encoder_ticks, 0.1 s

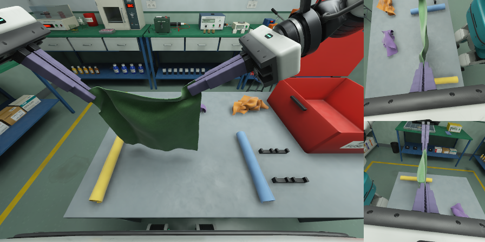R joints 122 57 -103 117 -36 46 -39, 394 -30 1142, 6 84 -54, 100 -7 -1, 2. L joints 143 66 -119 106 -44 83 -49, 395 227 1120, 5 -49 -87, -100 -4 -4, 2. Torso joints 332. Base. Head 0 48. Camera 149 0 1299, 67 0 -74, 0 -100 0
3433,2700,877,3380,1639,2568,1603,2,3680,2799,688,3258,1548,2991,1492,2,332,0,0,2048,2047,2595

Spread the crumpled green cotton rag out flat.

3407,2705,894,3377,1660,2589,1555,0,3695,2770,700,3232,1561,3051,1495,0,332,0,0,2048,2046,2595
